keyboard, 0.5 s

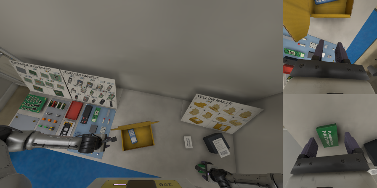R 451 887 -228, 0 100 0, 15 0 99, 78. L -223 745 -41, 24 97 0, 0 0 -100, 35. Base. Head 0 69. Camera 921, 0 93 36, 100 0 0

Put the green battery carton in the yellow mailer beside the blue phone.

R> f14 x32
